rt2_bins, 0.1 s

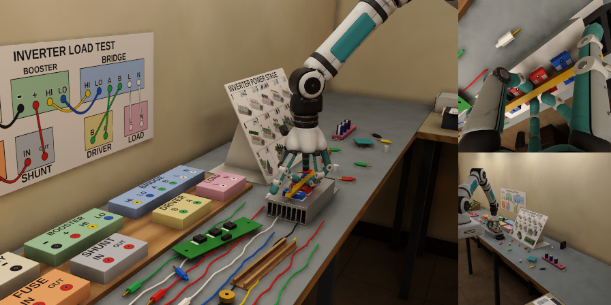R 477 423 61, -8 0 -100, -100 0 8, 21, tips 0 -18 133, 105 -34 136, 11 15 133, -11 15 133, -112 -36 130. Base. Camera 99 1610 523, 43 -85 -30, -89 -46 5

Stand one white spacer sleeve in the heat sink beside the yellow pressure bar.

0 128 128 132 128 128 128 220 128 128 128 128 128 128 128 128 128 128 128 128 128 128 128 128 128 128
